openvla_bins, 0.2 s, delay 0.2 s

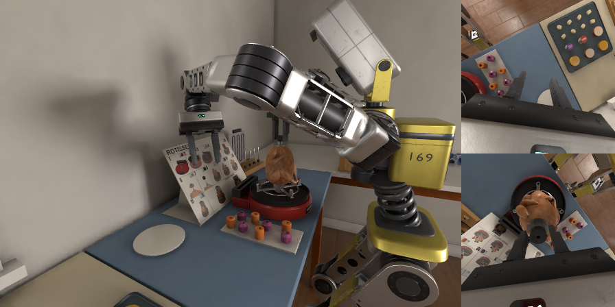R 189 -62 833, 3 97 25, 49 20 -85, 43. L -62 14 554, 17 97 -15, -93 12 -34, 48. Base. Camera 435, -3 -97 -24

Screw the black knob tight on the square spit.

128 129 127 125 47 108 99 128 128 128 128 128 128 111 128 128 128
